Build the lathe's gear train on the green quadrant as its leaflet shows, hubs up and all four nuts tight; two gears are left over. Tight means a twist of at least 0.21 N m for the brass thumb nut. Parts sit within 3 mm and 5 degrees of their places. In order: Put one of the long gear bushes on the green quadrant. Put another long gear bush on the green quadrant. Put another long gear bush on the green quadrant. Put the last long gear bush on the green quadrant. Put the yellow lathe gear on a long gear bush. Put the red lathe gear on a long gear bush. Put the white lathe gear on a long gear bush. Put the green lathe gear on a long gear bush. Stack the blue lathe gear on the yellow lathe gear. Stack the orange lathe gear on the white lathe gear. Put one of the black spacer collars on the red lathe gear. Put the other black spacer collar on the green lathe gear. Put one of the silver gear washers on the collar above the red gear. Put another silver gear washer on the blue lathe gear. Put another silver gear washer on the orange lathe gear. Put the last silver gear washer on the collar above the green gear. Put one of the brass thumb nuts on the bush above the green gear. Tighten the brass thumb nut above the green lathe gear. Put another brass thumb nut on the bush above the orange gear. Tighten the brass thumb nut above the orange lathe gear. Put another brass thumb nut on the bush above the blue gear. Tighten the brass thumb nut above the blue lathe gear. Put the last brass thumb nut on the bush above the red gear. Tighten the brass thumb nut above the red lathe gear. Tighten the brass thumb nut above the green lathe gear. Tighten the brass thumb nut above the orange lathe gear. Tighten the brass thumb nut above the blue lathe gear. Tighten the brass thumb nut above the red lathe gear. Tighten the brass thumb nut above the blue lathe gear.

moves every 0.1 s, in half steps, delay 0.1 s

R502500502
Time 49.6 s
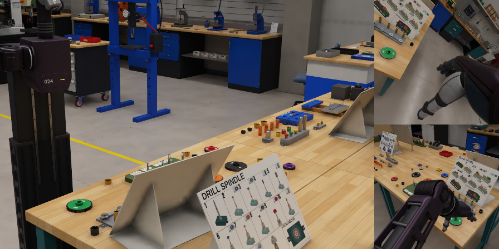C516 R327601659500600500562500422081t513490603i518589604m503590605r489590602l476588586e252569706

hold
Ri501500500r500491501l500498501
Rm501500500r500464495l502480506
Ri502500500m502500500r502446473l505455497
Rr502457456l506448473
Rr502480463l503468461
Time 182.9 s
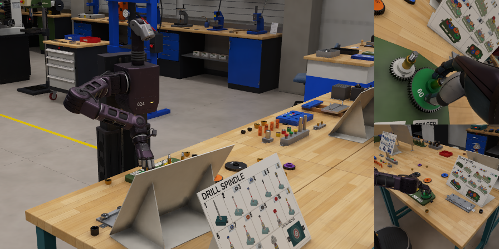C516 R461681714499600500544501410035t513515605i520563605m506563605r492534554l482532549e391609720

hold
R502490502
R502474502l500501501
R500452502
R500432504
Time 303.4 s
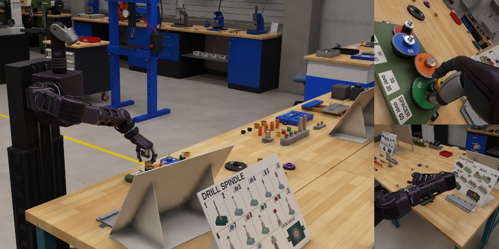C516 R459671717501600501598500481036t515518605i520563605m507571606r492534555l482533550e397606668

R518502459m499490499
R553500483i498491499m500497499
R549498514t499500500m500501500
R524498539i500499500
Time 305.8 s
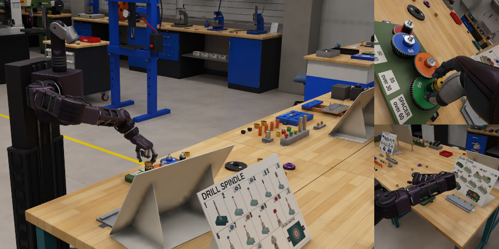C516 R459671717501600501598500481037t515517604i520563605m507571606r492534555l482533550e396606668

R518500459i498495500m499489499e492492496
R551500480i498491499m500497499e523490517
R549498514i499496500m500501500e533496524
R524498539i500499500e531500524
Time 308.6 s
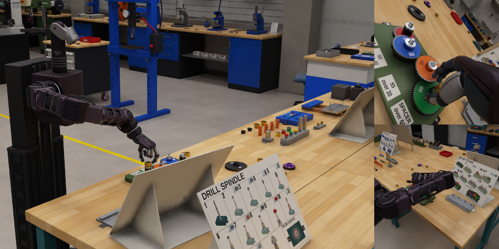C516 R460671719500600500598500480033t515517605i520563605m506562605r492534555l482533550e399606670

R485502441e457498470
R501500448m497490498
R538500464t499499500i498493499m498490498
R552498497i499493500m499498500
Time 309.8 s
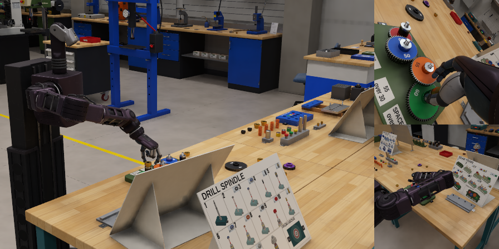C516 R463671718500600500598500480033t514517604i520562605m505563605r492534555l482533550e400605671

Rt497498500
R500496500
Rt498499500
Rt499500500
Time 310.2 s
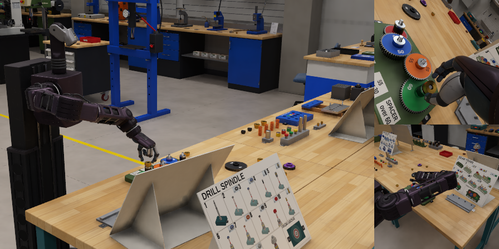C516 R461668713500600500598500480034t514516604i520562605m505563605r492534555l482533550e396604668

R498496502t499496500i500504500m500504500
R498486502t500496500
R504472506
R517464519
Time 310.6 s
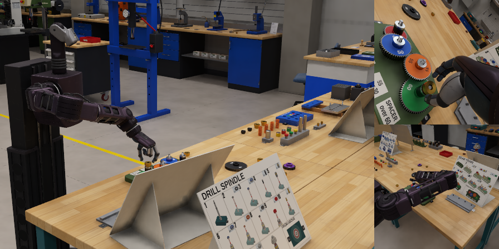C516 R461667713500600500598500480039t512514604i520565605m505566605r492534555l482533550e396603668

R530464534
R542482544
R546498546e548494544
R536506540e540502538
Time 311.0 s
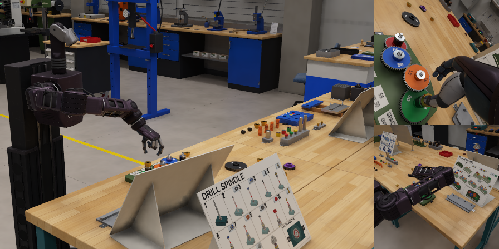C516 R467661719500600500598500480042t513512604i520566605m505567605r492534555l482533550e401600673

R525508527e527502527
R511506515e513506515
Re506504506
hold
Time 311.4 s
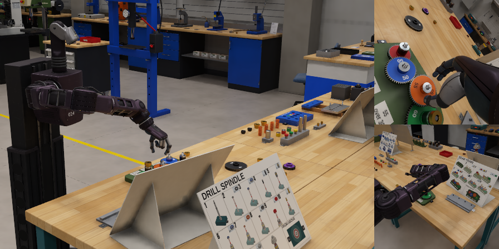C516 R473663724500600500598501480042t513512604i520566605m505567605r492534555l482533550e407600679

hold
hold
B501501499
B505505498
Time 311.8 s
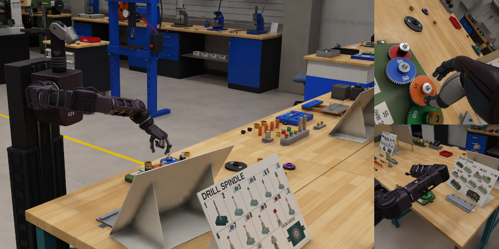C516 R473663724500600500598500480042t513512604i520566605m505567605r492534555l482533550e407600679

B512511495
B519518492
B525524489
B530529487
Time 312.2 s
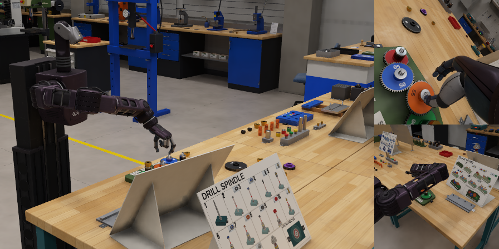C516 R479662725500600500598500478042t513512604i520566605m505567605r492534555l482533550e412600680

B535534485
B540538483
B543542482
B546545480
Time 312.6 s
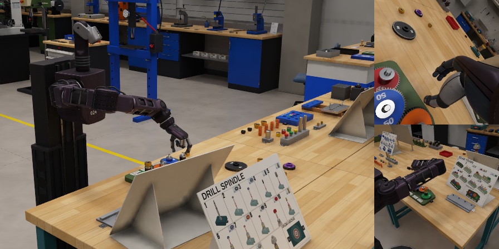C516 R497662726500600500596500474042t513512604i520566605m505567605r492534555l482533550e426600684

B550548479
B552549478
B554550477
B553550477
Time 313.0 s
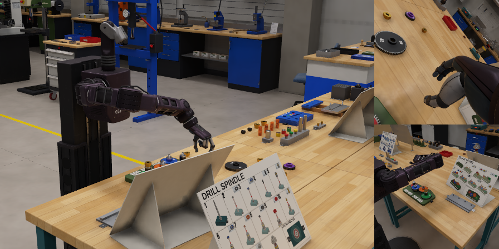C516 R521662727500600500595500468042t513512604i520566605m505567605r492534555l482533550e448600689

B552550478
B551549478
B549547479
B546544481
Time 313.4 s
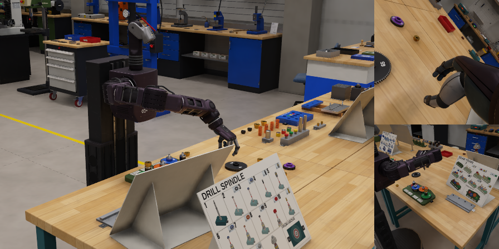C516 R546663725500600500592500462042t513512604i520566605m505567605r492534555l482533550e471600693

B543541482
B539536483
B533532486
B528527488
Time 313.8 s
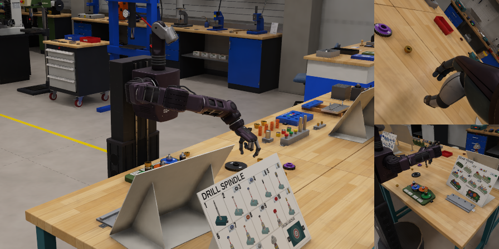C516 R567663723500600500590500457042t513512604i520566605m505567605r492534555l482533550e490600694

B522522490
B516515493
B510510496
hold
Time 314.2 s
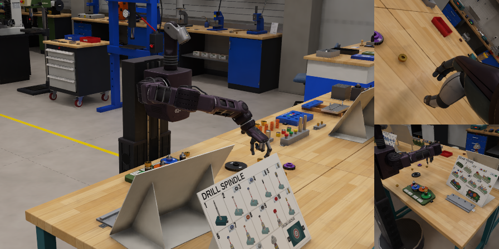C516 R577663722500600500589500455042t513512604i520566605m505567605r492534555l482533550e500600695

hold
hold
hold
hold
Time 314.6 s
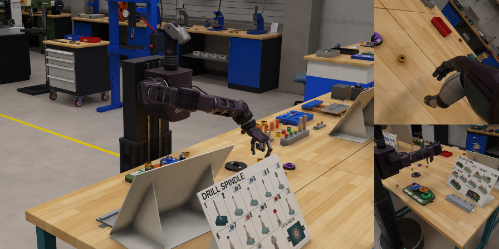C516 R576662722500600500589500455042t513512604i520566605m505567605r492534555l482533550e501600695

hold
hold
R502500504
R515502511
R533506520
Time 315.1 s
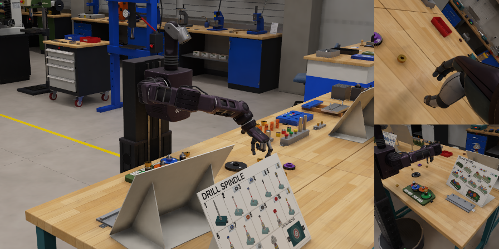C516 R577663722500600500589500455042t513512604i520566605m505567605r492534555l482533550e501600695

R556510533
R576516542
R590524546498502500500
R592534549
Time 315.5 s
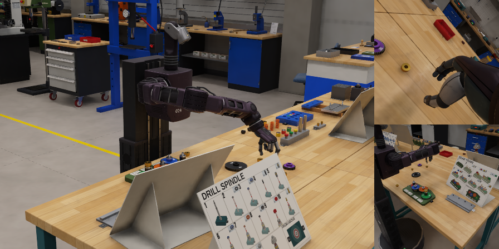C516 R587665727500600501589501455042t513512604i520566605m505567605r492534555l482533550e511603702

R578550544
R556560533e541558560
R531558518e520562537
R512546507e507554518
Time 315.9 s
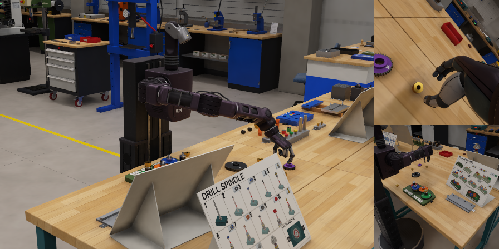C516 R603675735499600500589501454042t513512604i520566605m505567605r492534555l482533550e523612717

R502526502e498534504
hold
R498500502
hold
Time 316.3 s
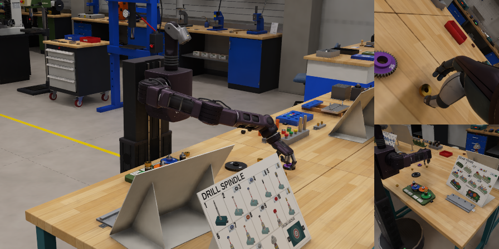C516 R605681735500600500589500454042t513512604i520566605m505567605r492534555l482533550e524619719

hold
hold
hold
R498500502
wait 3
R498514502t500504500i500499500m500498500e498518502
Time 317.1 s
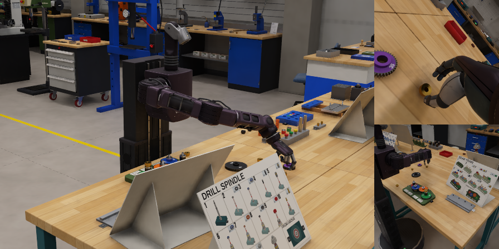C516 R605681735500600500589500454042t513512604i520566605m505567605r492534555l482533550e524619719

R498528502t500508499i500496499m500496499r500500499l500500499e494534504
R500534500t500503500i500499500m500499500r500501500l500500501e492536506
R500528500t500506499i500497500m500497499r500500499l500500499e494530506
R500522502t500501500i500500501m500499500r500500501l500500501e494526506
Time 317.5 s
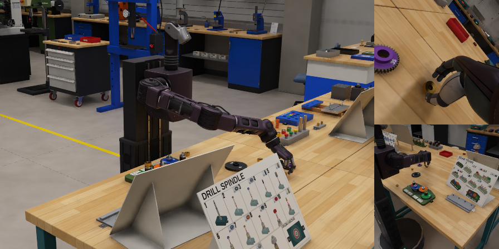C516 R605687735500600500589500454034t513518604i520564605m505564605r492534555l482533550e523626720

R498514502t500505500i500497500m500497500r500500499l500500499e496520504
Rt500496501i500499500m500500501r500500501l500500501
R498502502i500500499
Ri500501500m500501500
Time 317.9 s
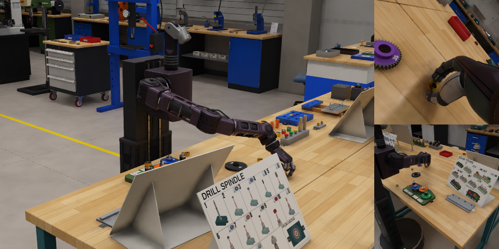C516 R605689735500600500589500454031t513518604i520562605m505562605r492534555l482533550e523629720

Rt500505500i500496500m500494500
R500498502t500505500m500494500
Rt500506500
Rt500505500i500495500m500494500
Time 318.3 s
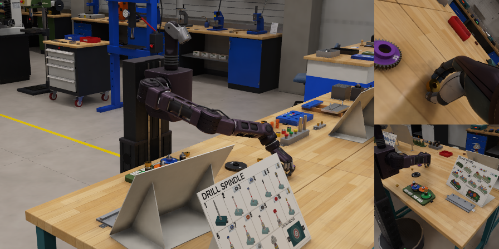C516 R605689735500600500589500454026t513520605i520559605m505558606r492534556l482533550e523629720

Rt500500499m500496500
Ri500498500m500499499
Rt500506498m500497498r500500499
Rt501513498i500498499m500496498r500500498l500500498
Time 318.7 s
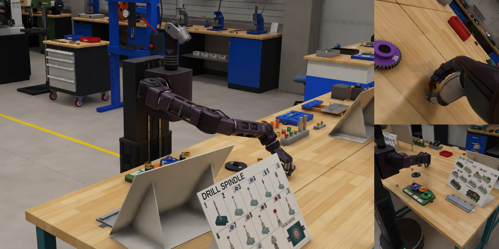C516 R605689735500600500589500454025t513519604i520556605m505556606r492534556l482533550e523629721

Rt501515497i499496499m500494498r500500497l501500498
hold
Rt501512497i499495499r500500498l501500498
Rr500500498
Rr500500498l500500498
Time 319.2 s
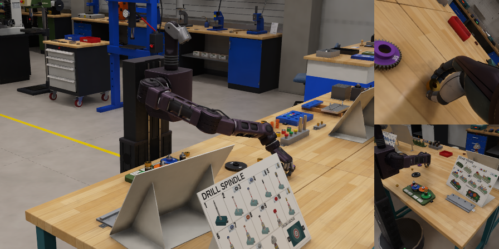C516 R605689735500600500589500454022t513522604i520557605m506556605r492534551l483533547e523629721

hold
Rr500500498l500500498
hold
R498490502
R498480502r500501498l500501498e496500494
R498470502500502498500
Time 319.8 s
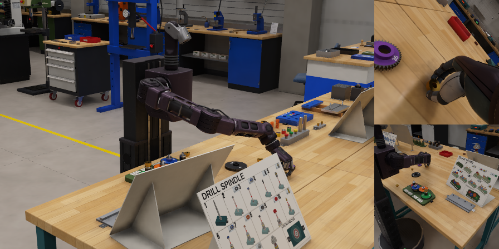C516 R605688735500600500589500454022t513522604i520557605m506556605r492533550l482533545e523628720

R498462502
R492442496500504500500
R483428489500506502500r499501499l500501499
R465420476500508500500e478444453
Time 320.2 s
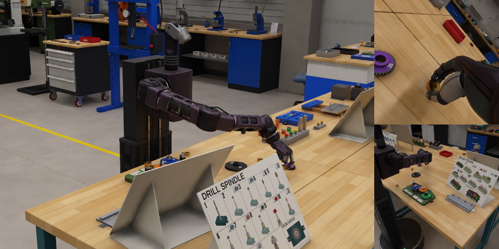C516 R603677734500600500587500451022t513522604i520557605m506556605r492535548l482534543e521623716

R448422463500508500500e463428438
R430436453500508500500e453422434
R423452446500508502500
R424466448500508502500
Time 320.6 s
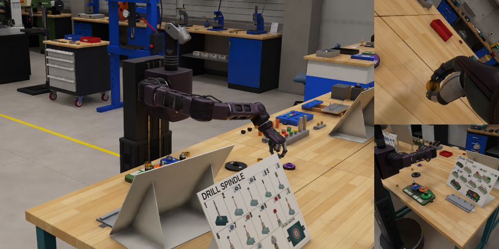C516 R593664727501600500585499447022t513522604i520557605m506556605r491535547l482535543e515612706

R434474455502508502500
R448480465500506502500e457446470
R465484476500504502500
R482490491
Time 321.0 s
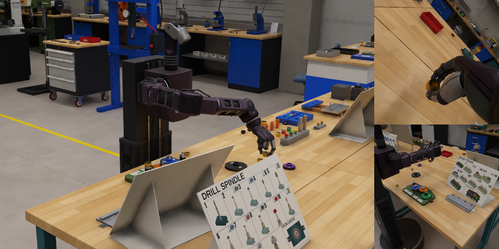C516 R580659718501600500582499443022t513522604i520557605m506556605r491535547l482535543e504604696

hold
hold
R500500502
hold
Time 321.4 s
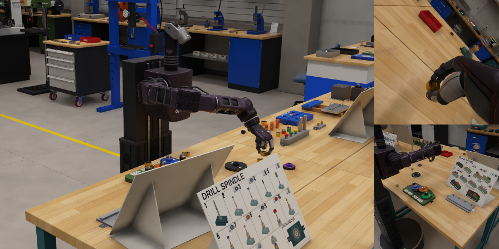C516 R579659717500600500582500443022t513522604i520557605m506556605r491535547l482535543e502601695

B497501498
B488504491
B475510482
B462515473
B452519466
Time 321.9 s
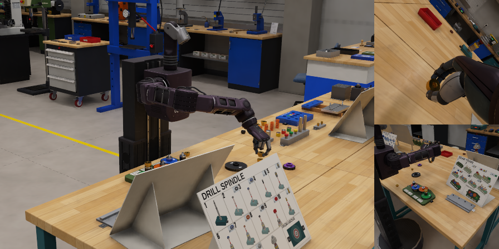C516 R575660717500600501580501441022t513522604i520557605m506556605r491535547l482535543e497601699

B444522461
B441524458
B442524458
B445523460
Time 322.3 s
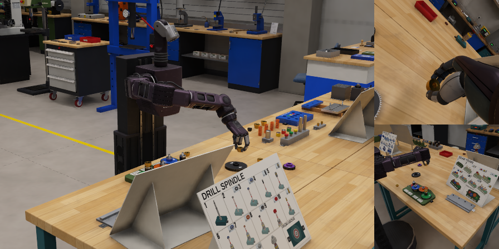C516 R553659729500600500574500432022t513522604i520557605m506556605r491535547l482535543e475601718

B451520465
B460516471
B473510480
B487505490
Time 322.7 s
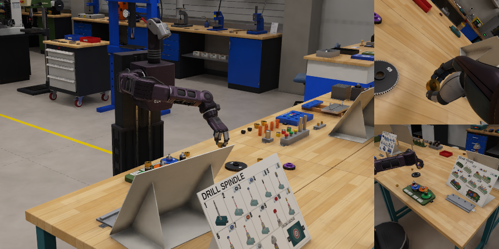C516 R535658741500600500566500425022t513522604i520557605m506556605r491535547l482535543e455601738

Rt500511497i499494498r500501500
hold
hold
hold
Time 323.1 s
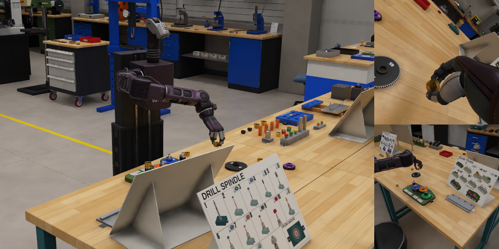C516 R532659742500600500565500424022t513522604i520557605m506556605r491536547l482535543e453601741

hold
hold
hold
hold
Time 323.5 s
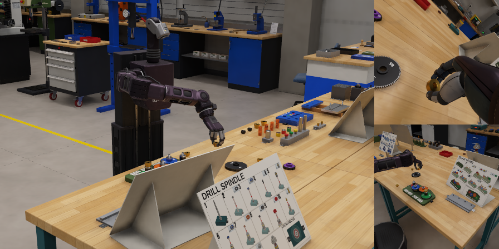C516 R532659742500600500565500424022t512522604i520556605m506556605r491536547l482535543e452601741

hold
R484498497500502500500
R464498490500504500500
R439498479500508500500e449476487
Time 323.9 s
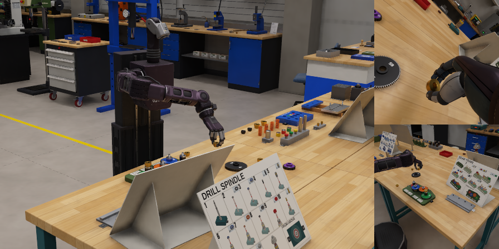C516 R531659742500600500564500424022t512522604i520556605m506556605r491536547l482535543e452601741

R419498472500510500500e433472487
R405498467500512500500
R398500465500512502500
R396498463500512502500
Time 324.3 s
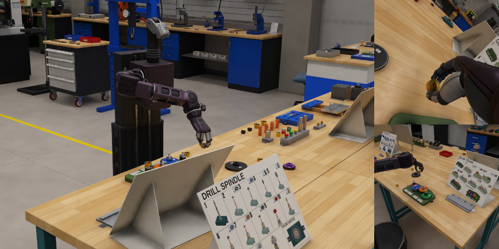C516 R516659736501600500559500419022t512522604i520556605m506556605r491536547l482535543e438597738

R396498463500512502500
R396500465500514500500
R396502465500514500500
R403510467500512502500
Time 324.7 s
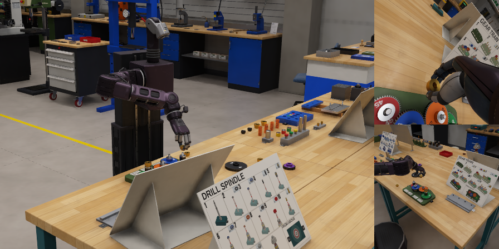C516 R494659728500600500552500414022t512522604i520556605m506556605r491536547l482535543e416598738

R419518472500510502500e425508520
R447526481500508502500e453512514
R476528491e482514505
R494520498
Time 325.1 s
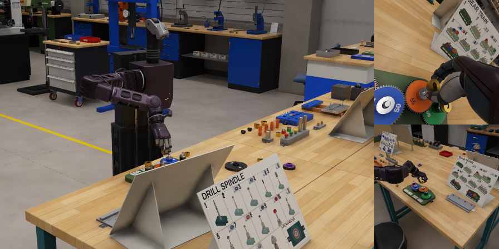C516 R477663722500600500545500411022t512522604i520556605m506556605r491536547l482535543e400602742

hold
hold
hold
Rt502512498i500495499m499493498
hold
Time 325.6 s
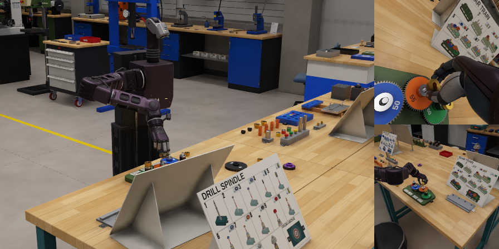C516 R476665722500600500545500411022t512522604i520556605m506556605r491536547l482535543e400602742

hold
R502498502
hold
R502498502
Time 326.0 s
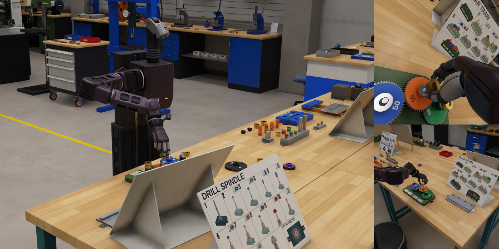C516 R476665722500600500545500411022t514522605i520557605m505556606r491536547l482535543e400602742

Rt500508498i499496499m500496498
hold
R502500502t499508498
R500504502
R500508502
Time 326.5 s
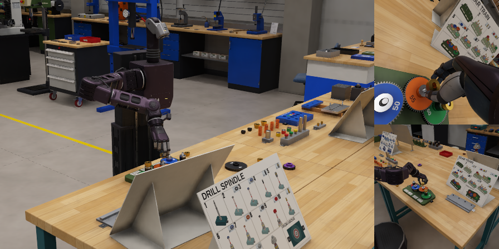C516 R477665722500600500545500411022t513522605i520557605m505556605r491536547l482535543e400602741

R498510502
R500510502
R500510502
R502510502
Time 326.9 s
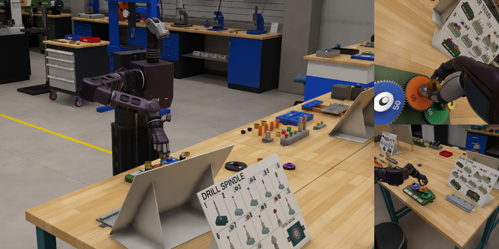C516 R476667722500600500545500411022t512522605i520557605m505556605r491536547l482535543e400603741

R502510502
R500510502498502500500
R500512502
R500508502
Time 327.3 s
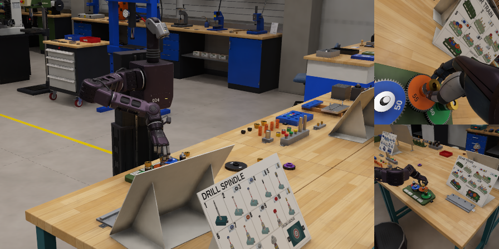C516 R476669722500600500544500410022t512522605i520557605m505556605r491536547l482535543e401604741

hold
R500500502
hold
hold
R500500502500514500500
